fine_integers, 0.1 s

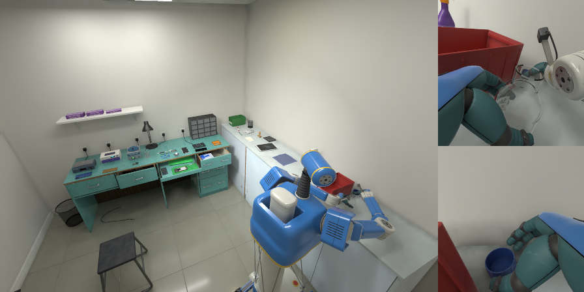R 796 -5 925, 26 72 -64, 94 -34 0, 57, tips 14 11 124, 21 83 125, 4 83 125. L 571 -53 962, 62 -54 -57, -66 -75 -1, 61, tips 15 -9 125, 21 -84 125, 4 -85 125. Base. Camera -756 -513 2043, 42 78 -47, 87 -49 -4
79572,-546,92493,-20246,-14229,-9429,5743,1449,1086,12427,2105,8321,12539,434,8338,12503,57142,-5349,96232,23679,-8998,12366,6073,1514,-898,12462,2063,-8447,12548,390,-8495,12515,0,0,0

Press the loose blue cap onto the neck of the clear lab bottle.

79868,321,91922,-20263,-14224,-9443,5732,1463,1052,12429,2081,8300,12553,437,8342,12498,57127,-5371,96231,23687,-9012,12362,4579,1838,-5335,11263,2015,-5364,11951,426,-6719,12131,1,-14,1
